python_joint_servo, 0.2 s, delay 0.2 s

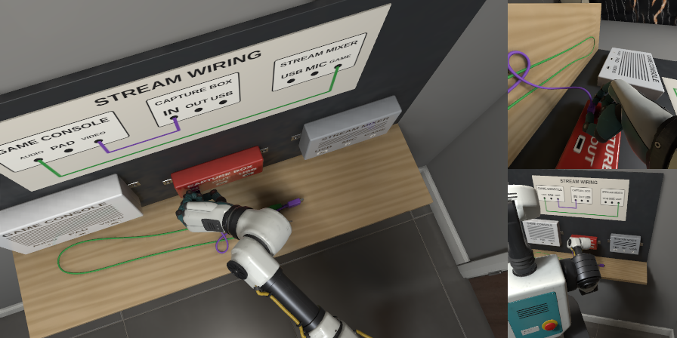R joints 30 11 76 30 -49 -90, 682 -305 969, 71 -40 -58, 46 88 -4, 8, tips 20 31 106, 18 62 109, 6 46 63, -11 43 55, -22 42 50. Torso joints 434. Base. Camera 419 -184 2037, 19 -22 -96, -76 -65 0
arm.servo_j([0.530, 0.190, 1.334, 0.516, -0.848, -1.577])
arm.gripper.move(0.008)
arm.move_thumb(0.020, 0.031, 0.106)
arm.move_index(0.018, 0.062, 0.109)
arm.move_middle(0.006, 0.046, 0.063)
arm.move_ring(-0.011, 0.043, 0.055)
arm.move_little(-0.022, 0.042, 0.050)
torso.move(0.434)
base.move(0.000, 0.000, 0.000)

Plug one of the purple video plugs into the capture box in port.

arm.servo_j([0.544, 0.193, 1.310, 0.526, -0.843, -1.588])
arm.gripper.move(0.000)
arm.move_thumb(0.019, 0.050, 0.095)
arm.move_index(0.023, 0.038, 0.094)
arm.move_ring(-0.010, 0.043, 0.055)
